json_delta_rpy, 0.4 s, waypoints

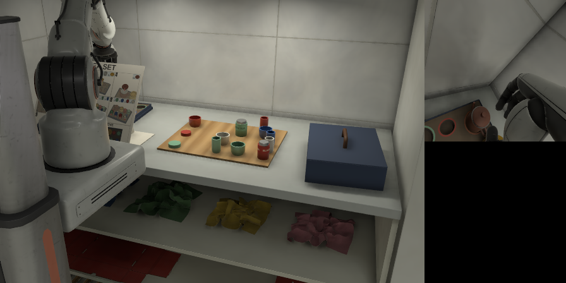R 753 467 109, 3 3 -100, 76 64 4, 22, tips 24 37 155, 24 97 157, 9 62 104, -14 59 91, -31 57 82. Base. Camera -620 -633 580, 84 36 -40, 39 -92 0

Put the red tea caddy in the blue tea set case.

{"arm": {"position": {"x": -37.7, "y": -139.0, "z": 26.6}, "rotation": {"roll": -0.2, "pitch": 0.5, "yaw": 0.0}, "grip": 0.21, "thumb": {"thumb_x": -0.5, "thumb_y": -4.0, "thumb_z": 0.4}, "index": {"index_x": -0.4, "index_y": 3.3, "index_z": -0.1}, "middle": {"middle_x": 0.0, "middle_y": 0.0, "middle_z": 0.9}, "ring": {"ring_x": 0.0, "ring_y": -1.1, "ring_z": 3.1}, "little": {"little_x": 1.6, "little_y": -1.9, "little_z": 2.1}}, "base": {"forward": -0.2, "left": 0.2, "turn_left": 0.0}}
